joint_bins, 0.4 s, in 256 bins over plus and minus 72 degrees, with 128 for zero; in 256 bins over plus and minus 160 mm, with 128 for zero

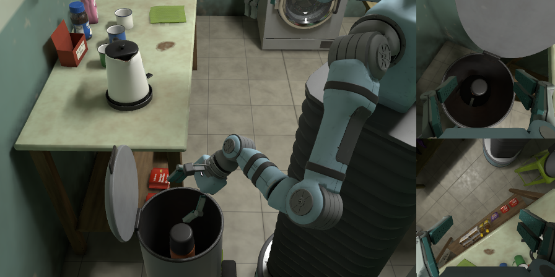R joints 70 0 46 0 -115 0, 552 -212 1127, 0 0 -100, 0 100 0, 120. L joints -28 46 118 2 -69 -88, 296 465 932, 43 45 -78, 85 -50 18, 109. Torso joints 488. Camera -180 892 1779, 47 -53 -70, -74 -67 0

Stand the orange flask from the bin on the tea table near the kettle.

128 128 129 128 128 128 255 140 110 96 130 148 88 231 128
